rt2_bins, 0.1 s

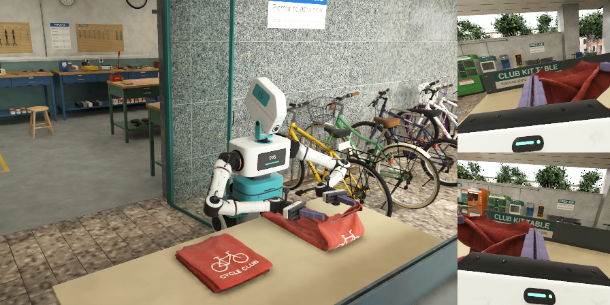R 622 -126 955, 97 20 12, 20 -98 1, 3. L 617 109 954, 97 -21 12, -21 -98 0, 4. Base. Camera 1649 -1411 1741, -77 57 -30, 59 81 2

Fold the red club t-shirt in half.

0 128 128 128 128 128 128 251 128 128 128 128 128 128 250 109 128 128
